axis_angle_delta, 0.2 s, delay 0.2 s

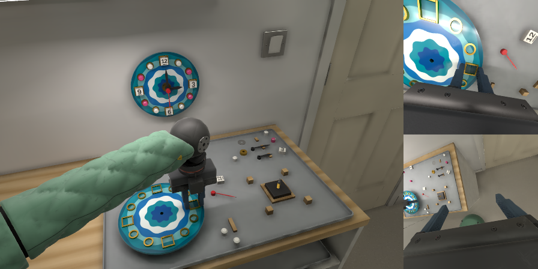R 596 -506 351, 36 10 -93, -17 -97 -17, 110. L 754 54 49, 0 0 -100, -19 -98 0, 28. Camera 329 244 583, 73 -38 -57, -47 -88 -2

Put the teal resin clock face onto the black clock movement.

right position: -0.1 -0.1 0.0
left position: -1.0 -5.0 3.6; rotation: 0.95 -0.29 -0.10 0.5; gripper: 0.0
